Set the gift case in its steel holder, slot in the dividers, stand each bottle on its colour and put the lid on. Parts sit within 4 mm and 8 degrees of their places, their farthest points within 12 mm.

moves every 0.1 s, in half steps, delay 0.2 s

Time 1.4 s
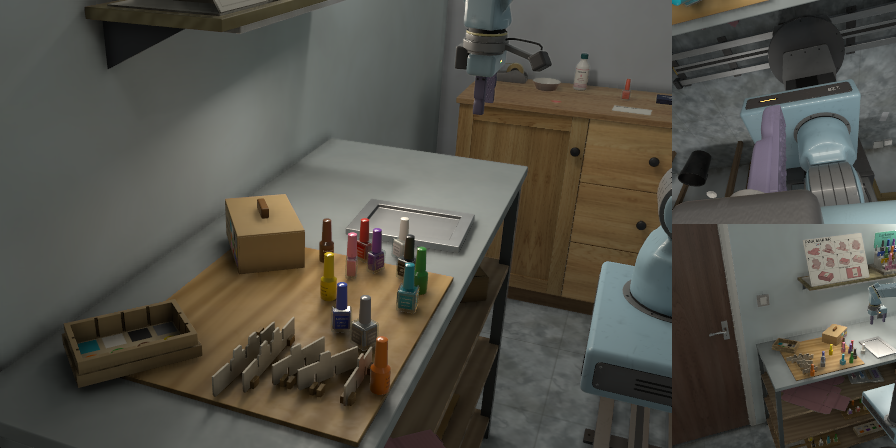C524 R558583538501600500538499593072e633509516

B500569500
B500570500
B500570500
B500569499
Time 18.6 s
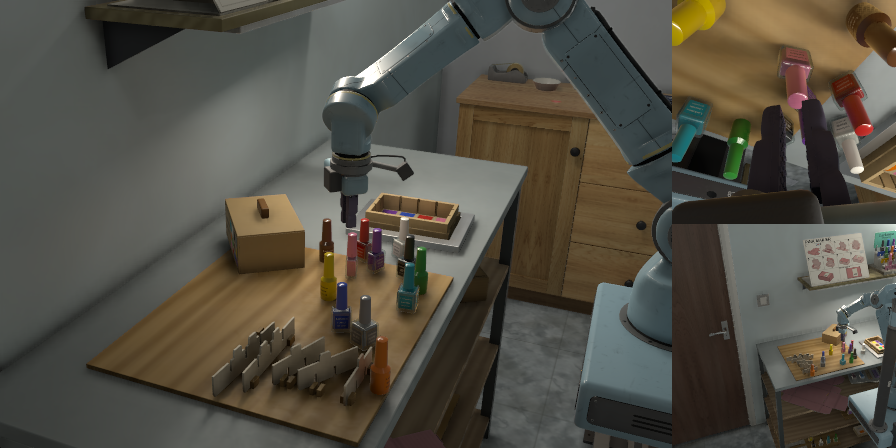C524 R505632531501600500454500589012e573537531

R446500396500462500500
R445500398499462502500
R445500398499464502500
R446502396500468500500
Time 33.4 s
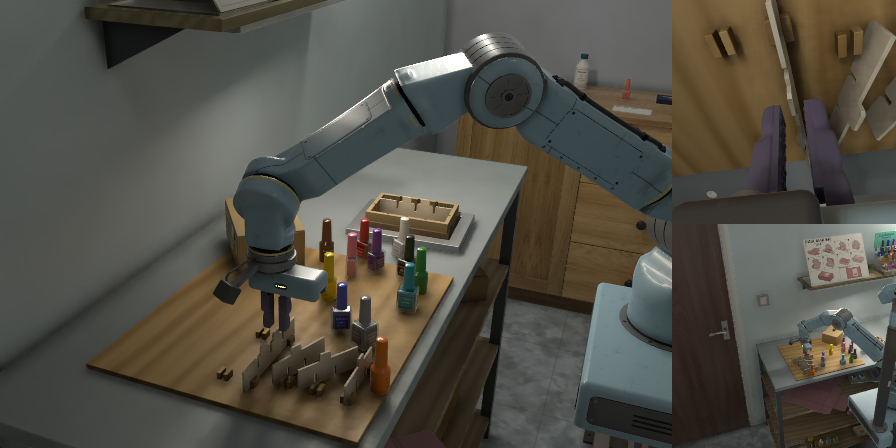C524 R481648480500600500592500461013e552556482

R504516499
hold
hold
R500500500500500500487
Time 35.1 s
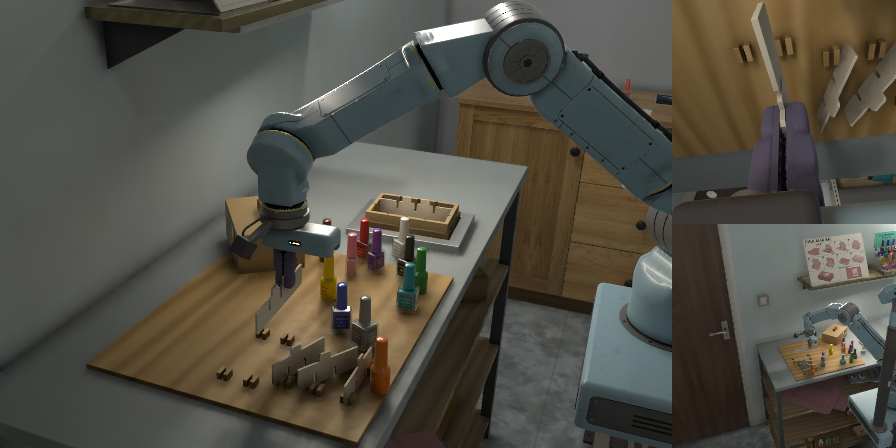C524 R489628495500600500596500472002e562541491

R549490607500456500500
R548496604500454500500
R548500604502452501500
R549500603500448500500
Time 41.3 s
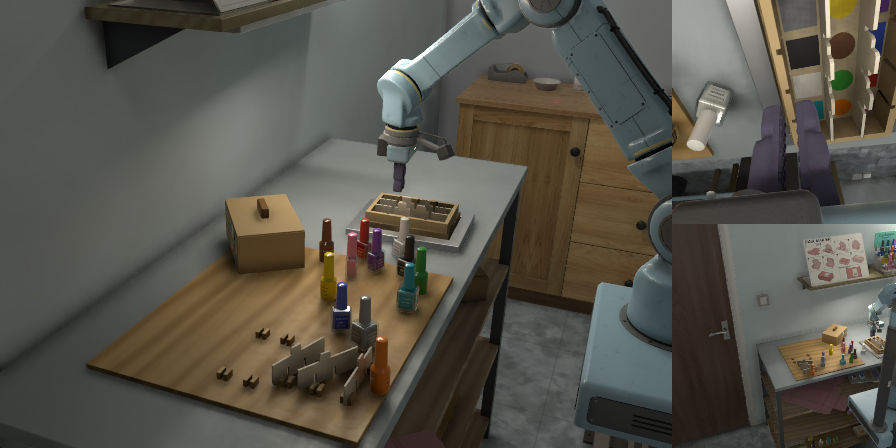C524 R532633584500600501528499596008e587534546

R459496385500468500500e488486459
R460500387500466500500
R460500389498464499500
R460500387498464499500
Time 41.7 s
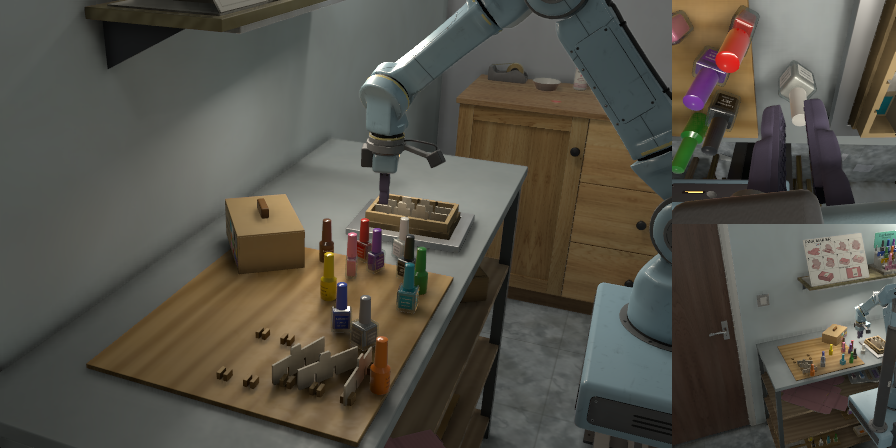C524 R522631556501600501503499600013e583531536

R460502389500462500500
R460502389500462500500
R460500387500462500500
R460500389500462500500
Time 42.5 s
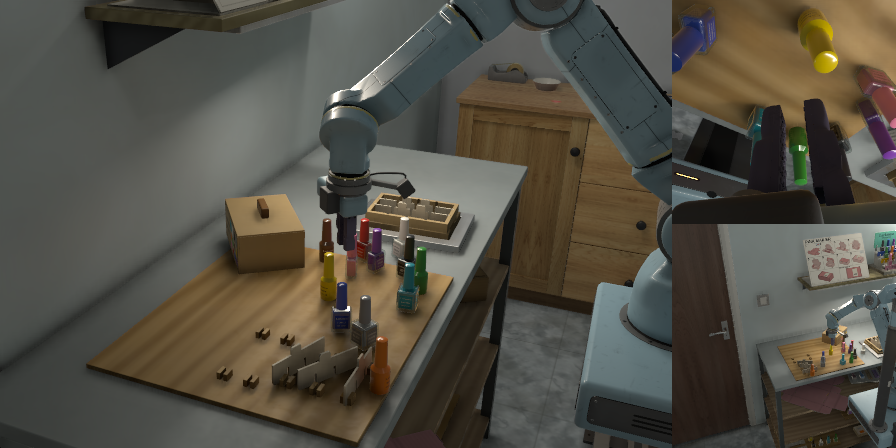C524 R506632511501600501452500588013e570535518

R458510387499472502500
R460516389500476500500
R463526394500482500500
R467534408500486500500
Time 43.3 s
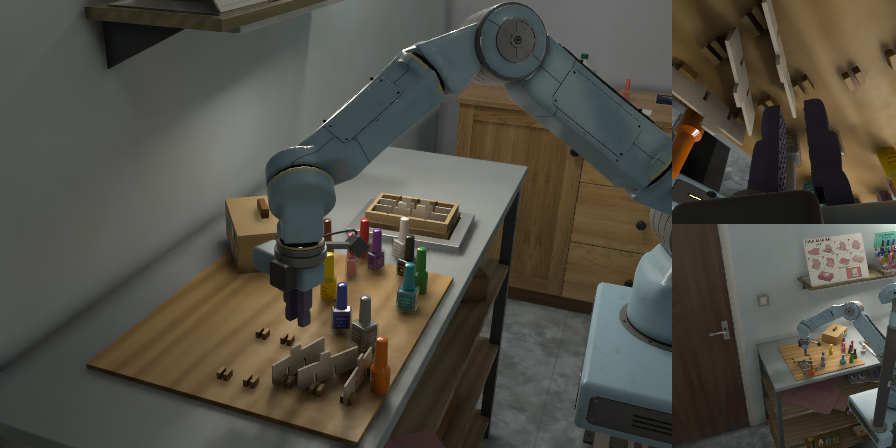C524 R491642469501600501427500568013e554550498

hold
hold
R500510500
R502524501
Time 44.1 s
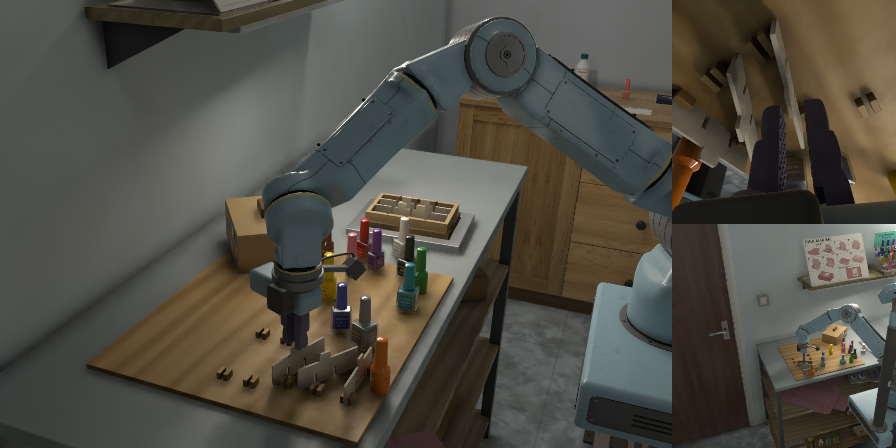C524 R491649469501600501427500568013e552553498

hold
R499502502
R500500500500498500487
hold
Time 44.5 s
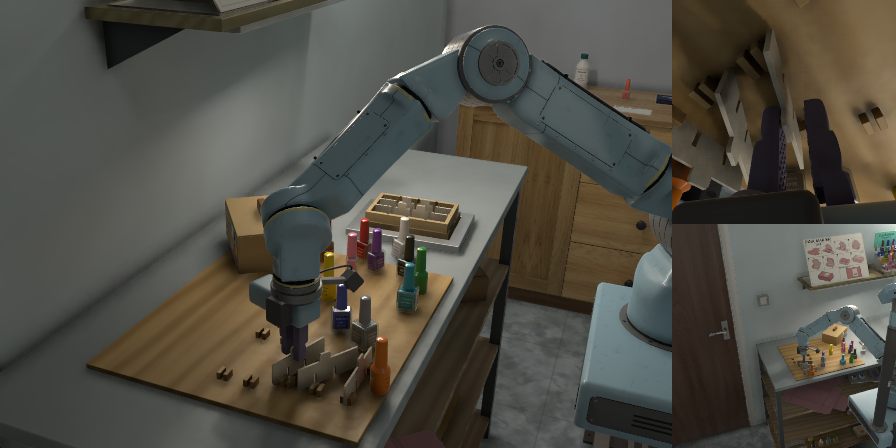C524 R491651469500600501427500568013e551555498

hold
hold
hold
hold
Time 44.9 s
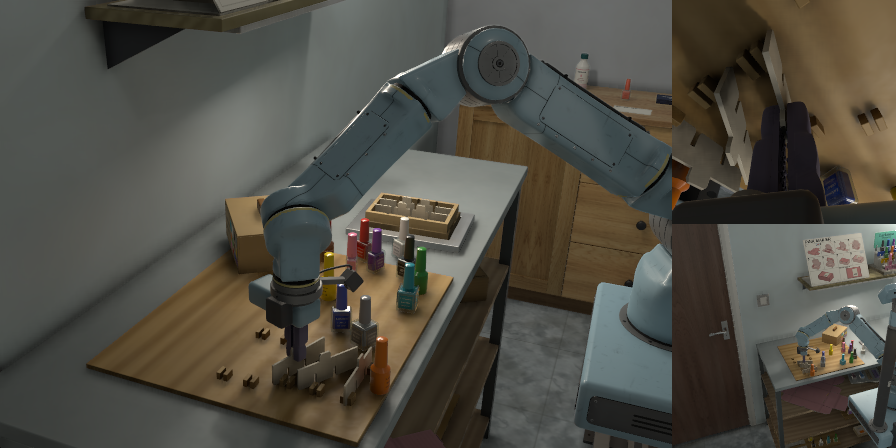C524 R491651469500600501426500568002e551555498

R500470500
R501438504500502500500
R507408521499506502500e535452522
R514396541500510500500
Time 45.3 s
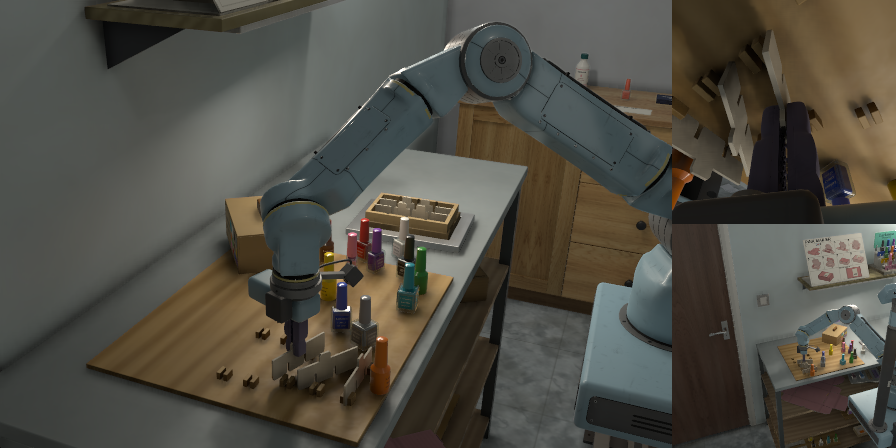C524 R491642470500600501427499569002e553551498

R522408570498520499500
R529432591498532499500
R533458605500542500500
R535474605501550498500
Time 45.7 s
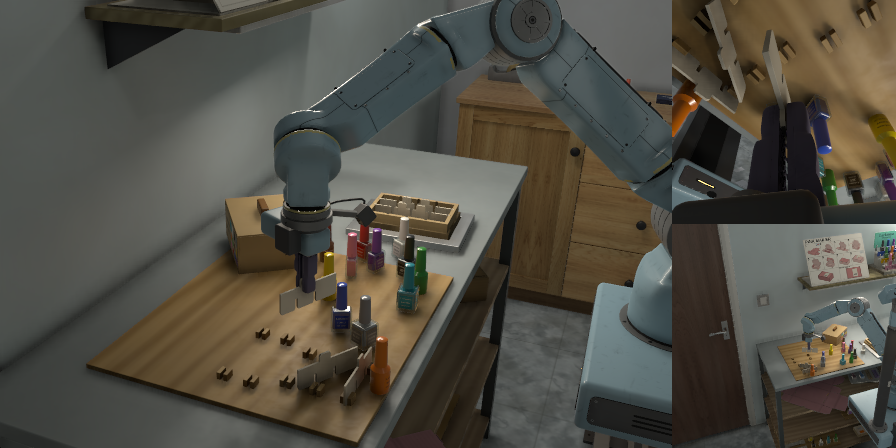C524 R495626483500600500438500578002e564539507

R534488603501558498500
R532496602500562500500
R532500602500566500500
R533502600500568500500
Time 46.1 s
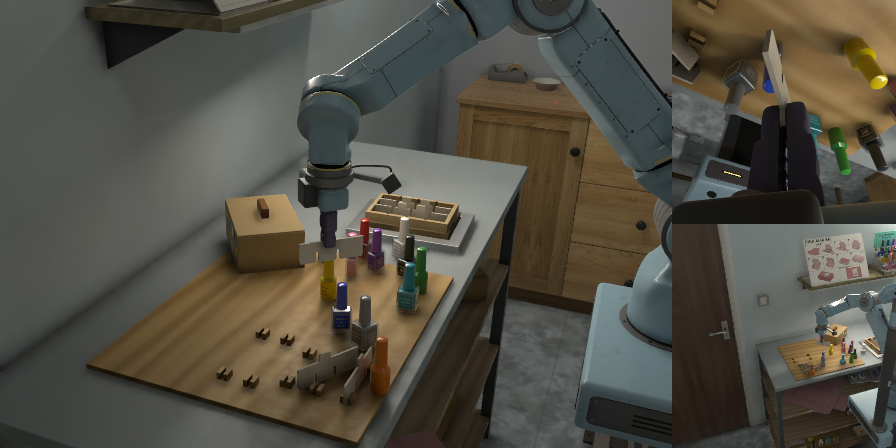C524 R504622509500600500482500598002e573532514

R530504595500570500500
R530504593501572498500
R530504595502572499500
R530504593502572501500
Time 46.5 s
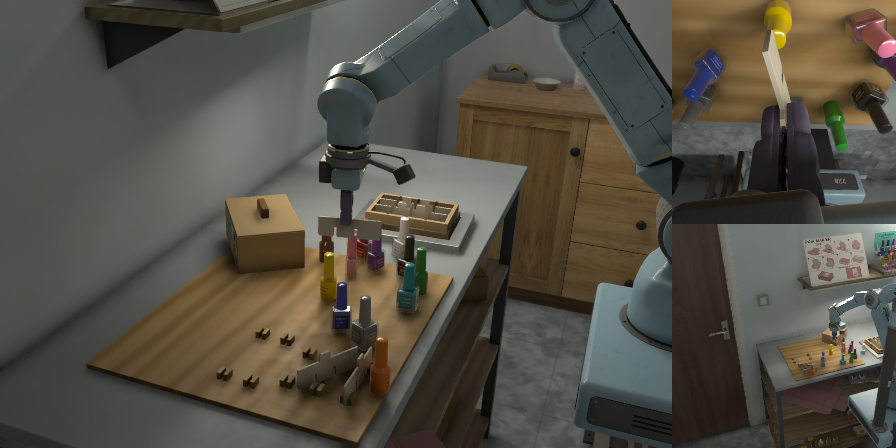C524 R510623529501600500535500594002e578529519

R530502593500572500500
R532502596500574500500
R530504595500572500500
R530504593500570500500
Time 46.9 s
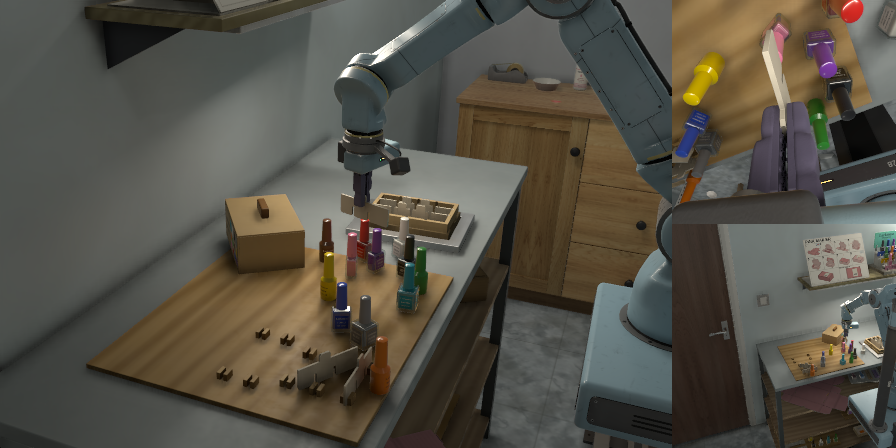C524 R516623547500600500575500567002e580529524

R531504598500568500500
R531504598500566500500
R534506603500564500500
R533510605500560500500
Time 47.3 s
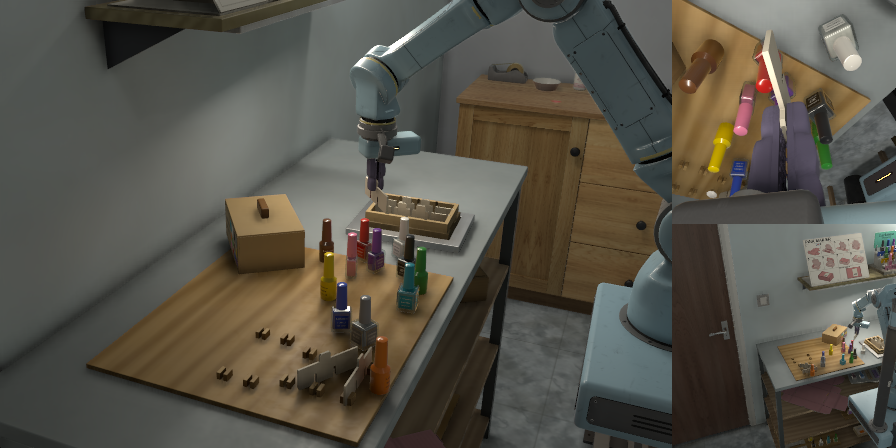C524 R524624571500600500599500515002e580531530

R535516607500556500500
R535526605500548500500
R533540598500538500500e494540561
R527552584502526501500e492542560
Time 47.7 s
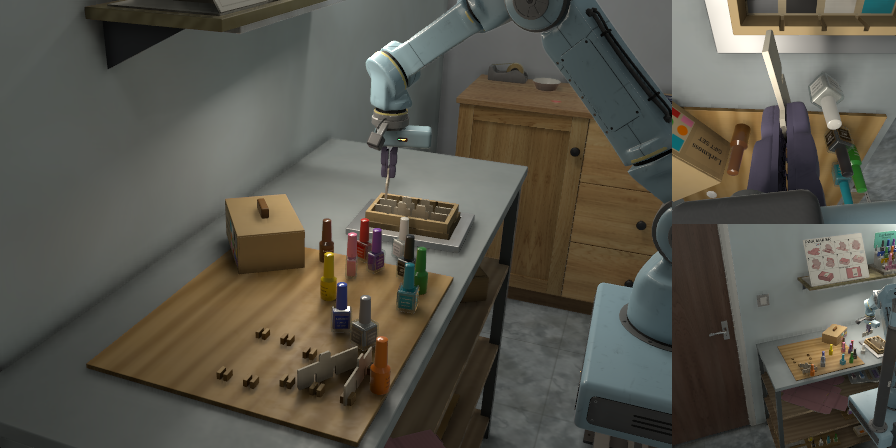C524 R530628591500600499598500479002e578537540

R518554557502514501500
R509548527500508500500
R502528509
hold
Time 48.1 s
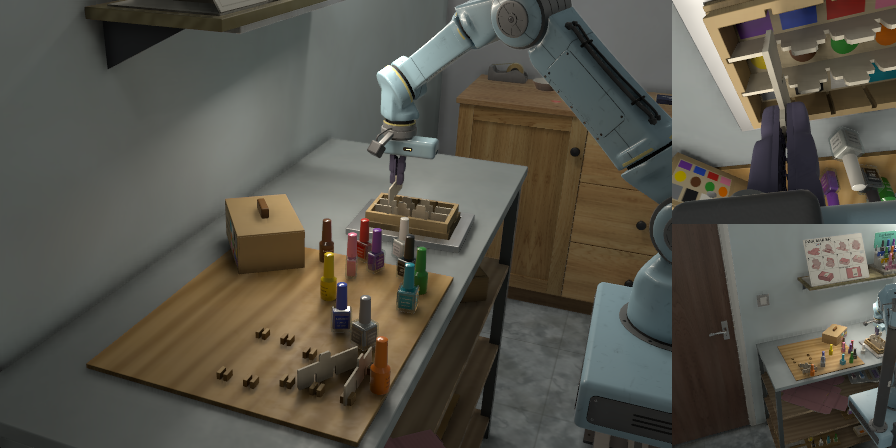C524 R534639604500600500594500466002e577545550

hold
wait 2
R500504500
R500508500
R500510500
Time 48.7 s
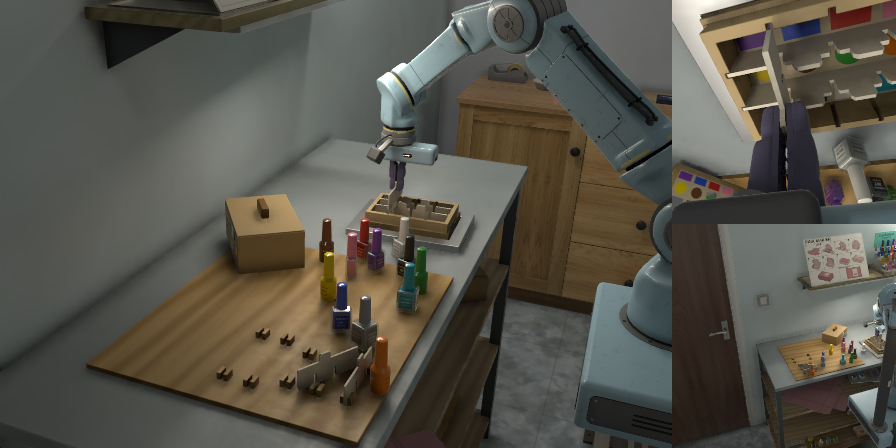C524 R534640604500600500594500465002e576546550

R500510500
R501512498
R501512498
R500512500
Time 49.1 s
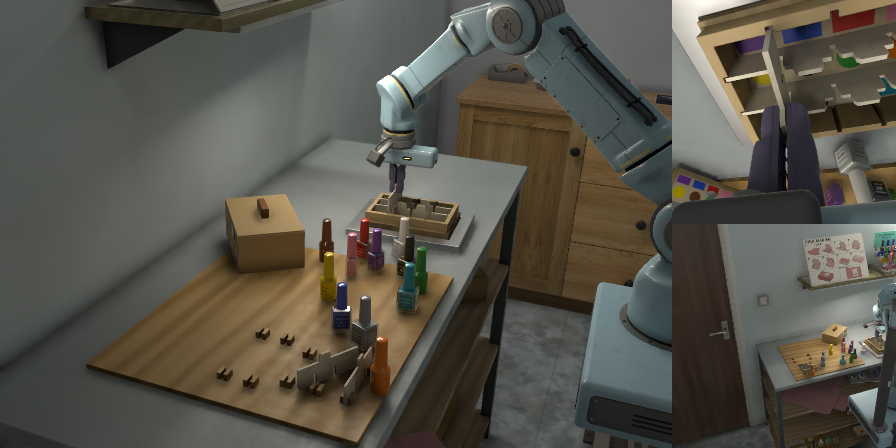C524 R534642604500600500594500465002e576547551

R500514500
R502516501
R502518501
R500518500
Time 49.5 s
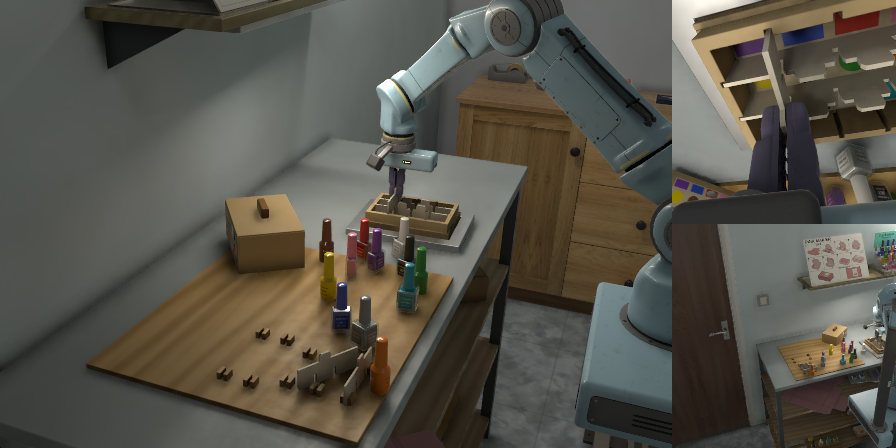C524 R534644604500600500594500465002e575547551

R500518500
R500518500
R500518500
R500518500
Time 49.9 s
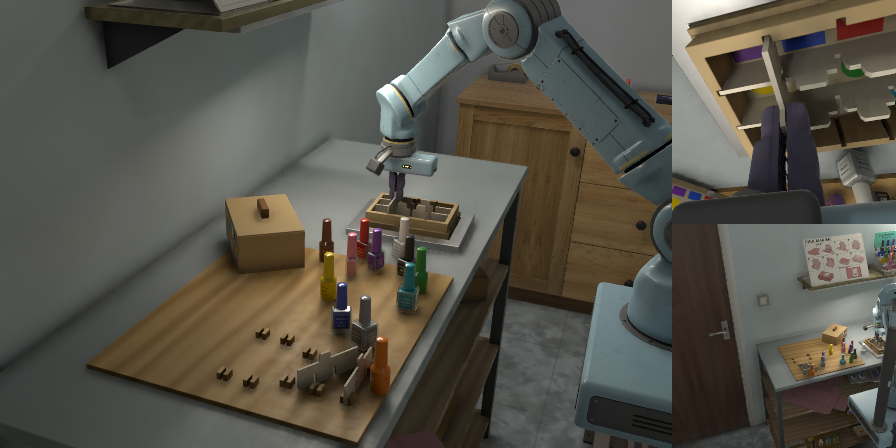C524 R534646604500600500594500465002e574549552

R500496500
hold
hold
hold
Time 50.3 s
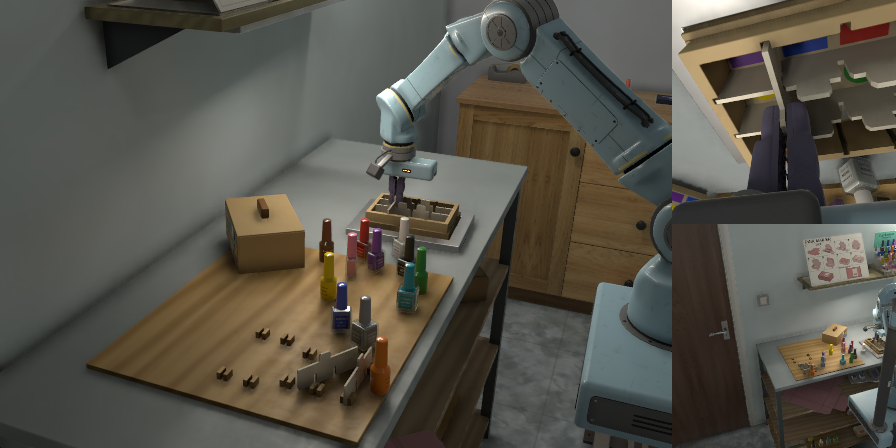C524 R534646604500600500594500465002e574549552

hold
hold
R500508500
R500514500
R500512500
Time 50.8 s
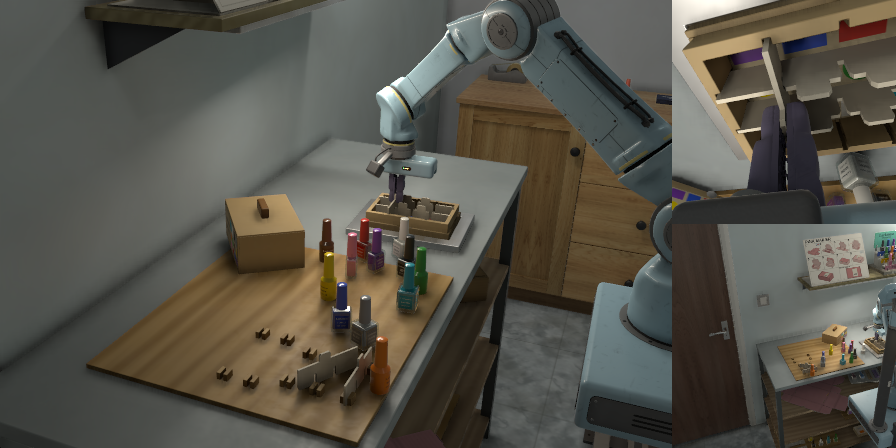C524 R534647604500600500594500465002e574549552

hold
hold
R500510500
R500514500
R500518500
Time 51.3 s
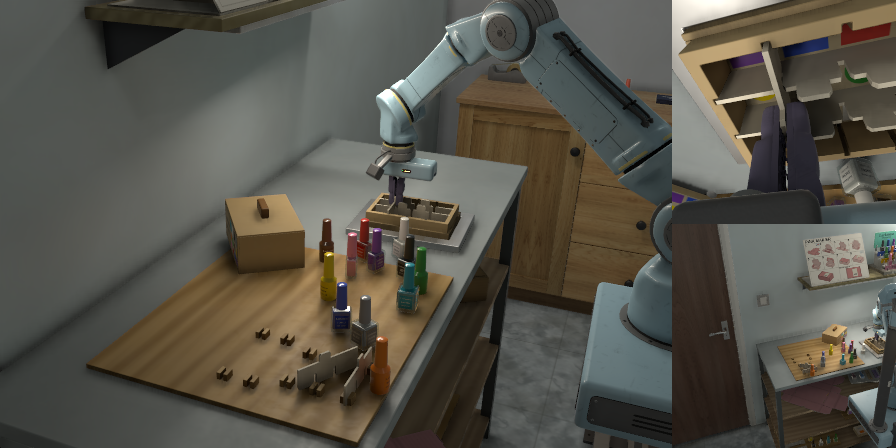C524 R534648604500600500594500465002e574549552

R500518500
hold
R501508498
hold
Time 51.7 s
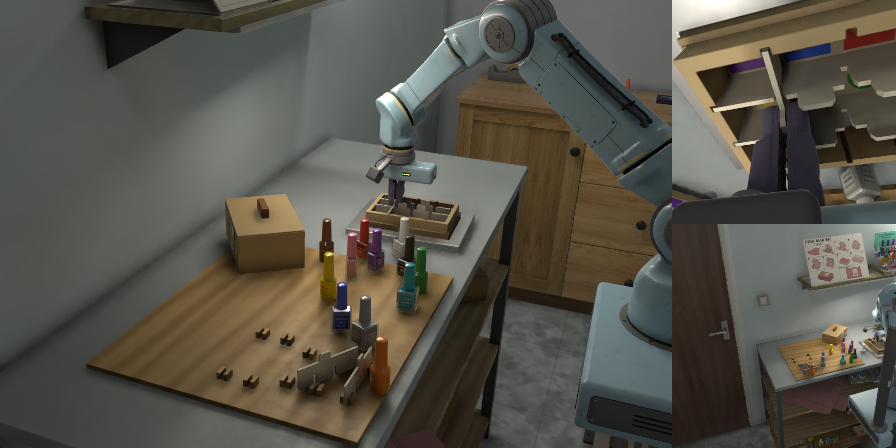C524 R534650604500600500594500465002e574550553

hold
R501504498
R501500498498500499510
R500500500498500499503
hold
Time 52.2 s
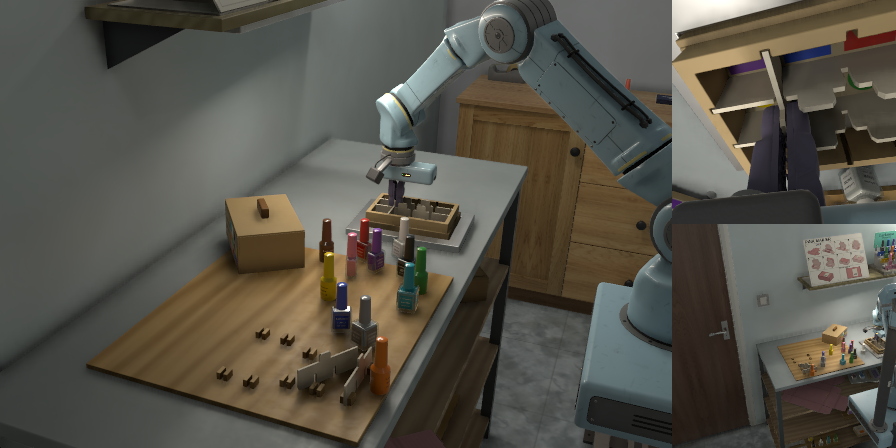C524 R534650604500600499594499465011e574550553

hold
hold
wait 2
R498472499
R495444495500498500500
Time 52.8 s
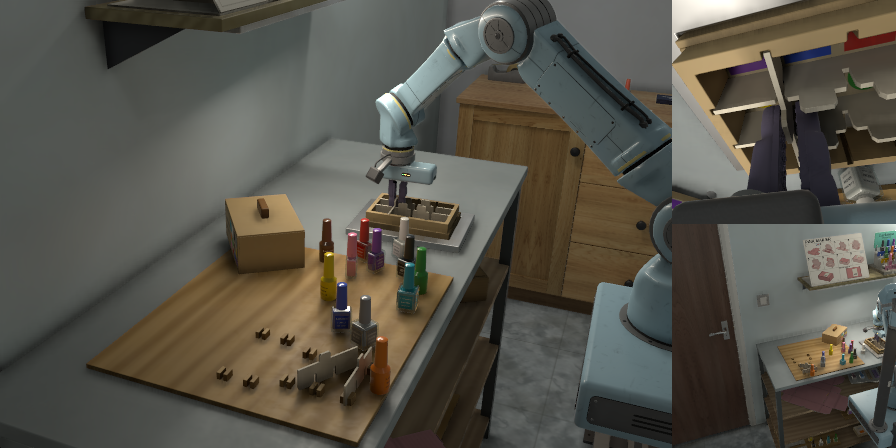C524 R534650604500600499594499465008e574551553

R492432469502492501500
R485440440500486500500
R479454411500476500500
R475468396500466500505
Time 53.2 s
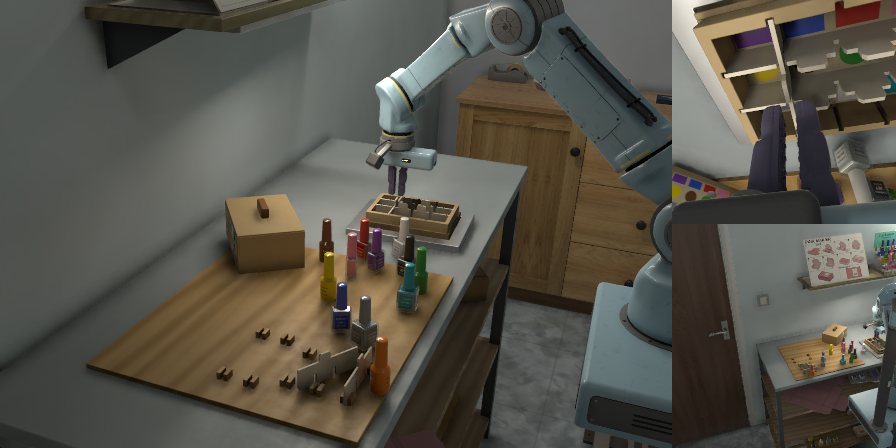C524 R533639600500600500595500469008e576542546

R474482391500456500500
R473488393500450500500
R475494394500444500500
R476496398500442500500
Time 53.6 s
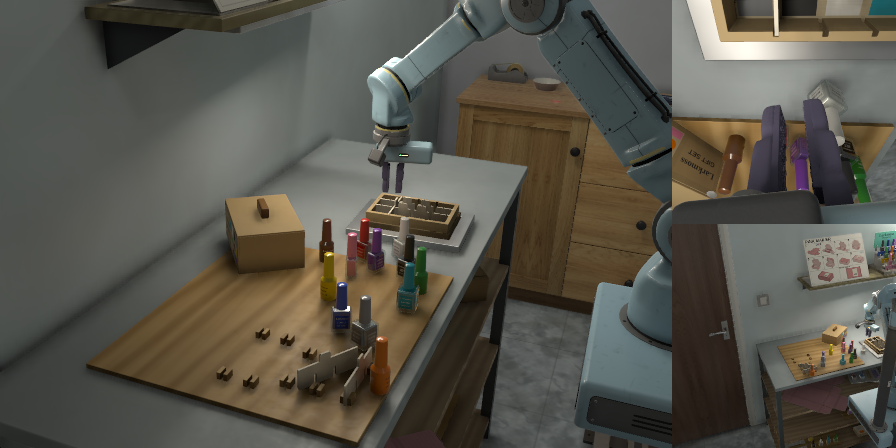C524 R527632575500600500600500501013e578534534

R476498398500438500500
R478498400500438500500
R478498405500436500500
R477498404500434500500
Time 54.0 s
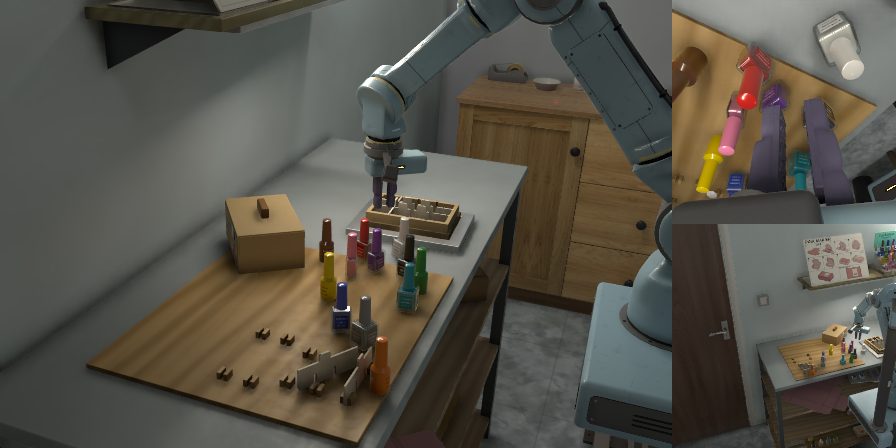C524 R523632555500600500592500540013e579530526

R477498404500434500500
R477498404500434500500
R477498404500434500500
R478498405500434500500
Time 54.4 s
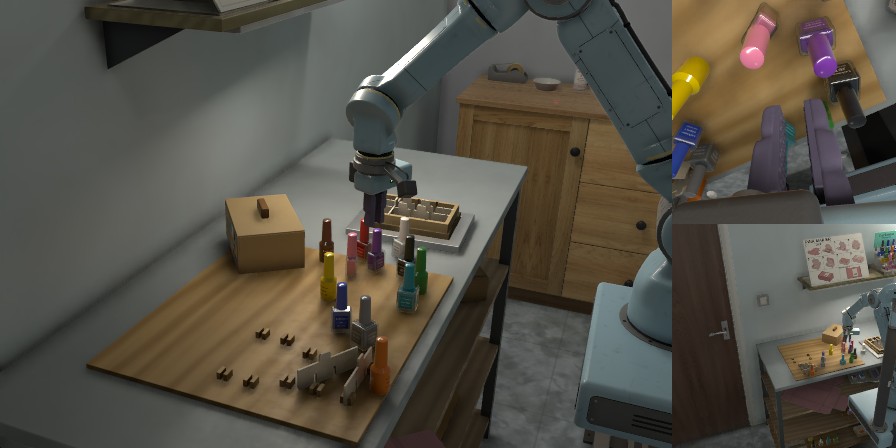C524 R517631532500600500556500583013e578529520

R477498402500434500500
R477498402500436500500
R477500402500438500500
R476498400500440500500e477514479
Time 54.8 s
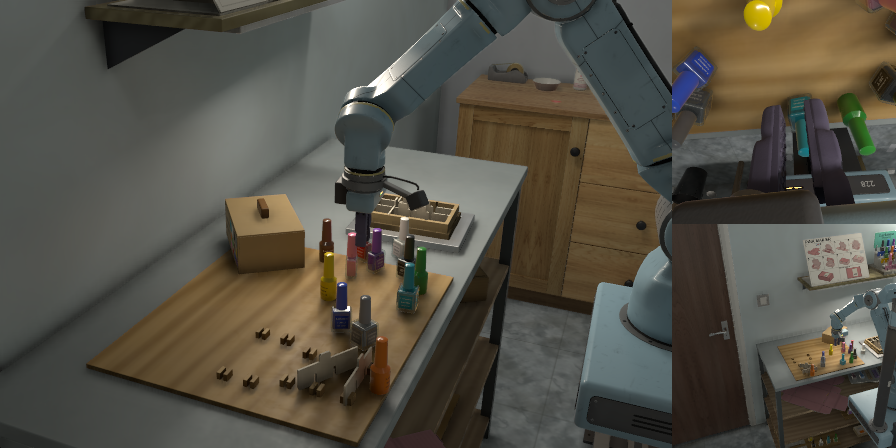C524 R512631511500600500510500599013e576530514

R476500398500442500500
R477504396500446500500
R476510392500452500500
R474516391500456500500
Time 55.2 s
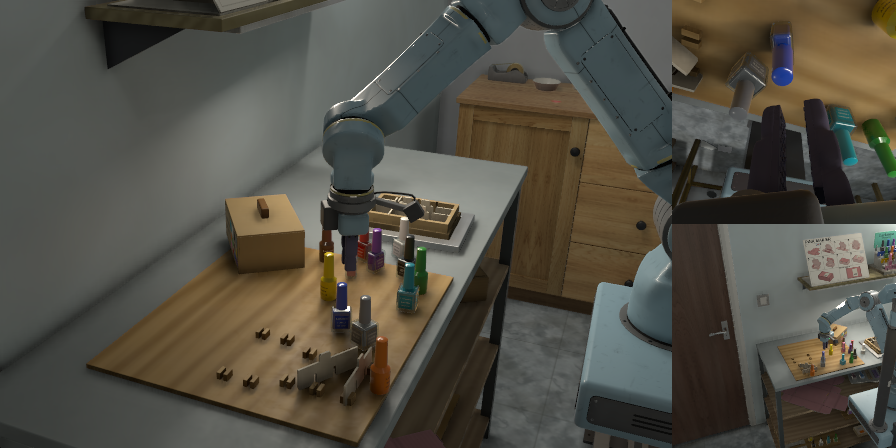C524 R507631490500600501467499594013e570533508

R476528400500466500500
R478540413500476500500
R487544442500486500500
R493540471
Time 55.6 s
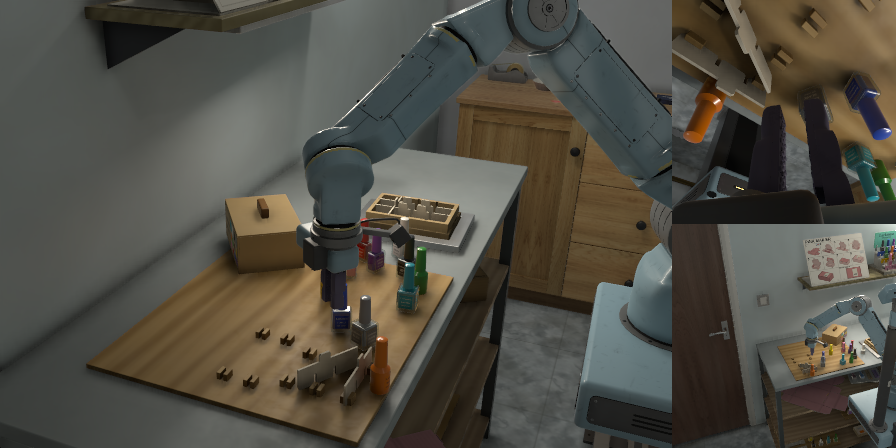C524 R502637468500600501443499582013e562541498

R498524493
R499510498498500499500
hold
hold
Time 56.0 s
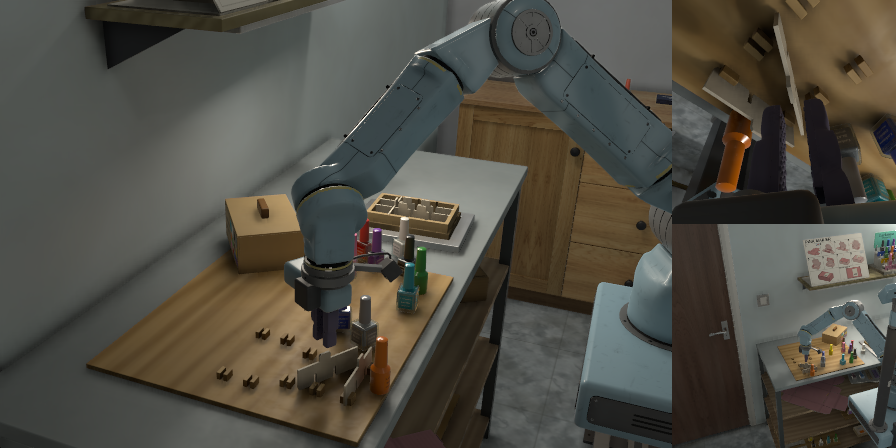C524 R501642464501600501441500581013e558544496

hold
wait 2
R501500502
hold
hold
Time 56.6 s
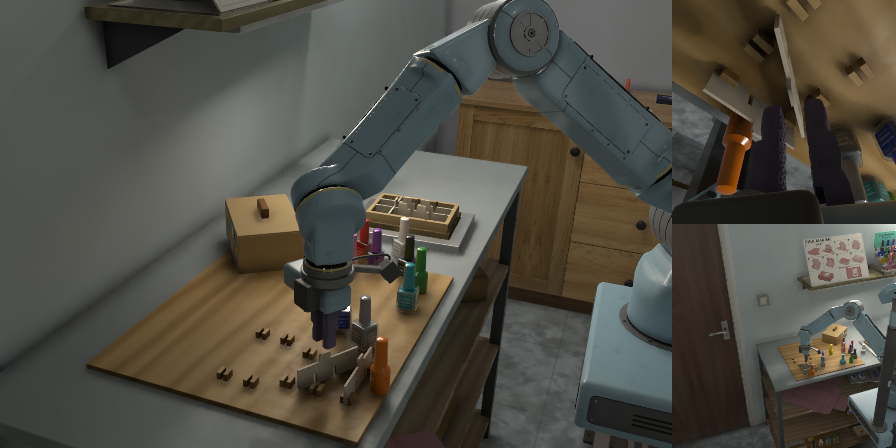C524 R501642464501600500441500581013e558544496

hold
R500512500
R498526499
R498536499
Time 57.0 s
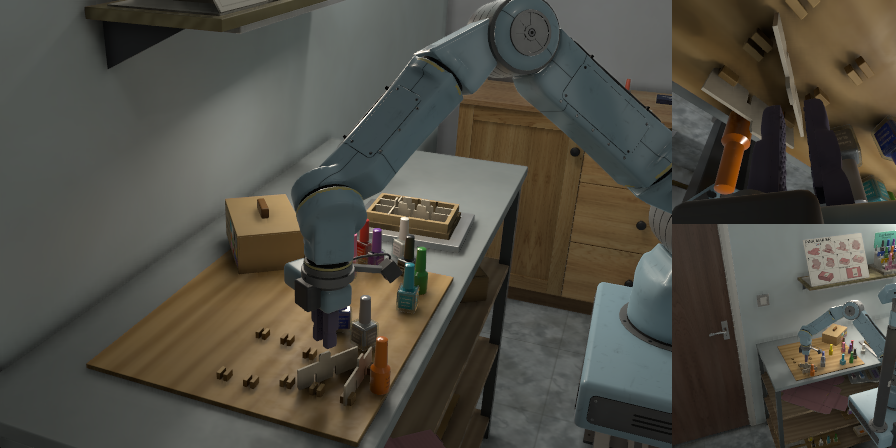C524 R501644465501600500441500581013e558545496

R499536502
R499526502
R497514503
R498506501
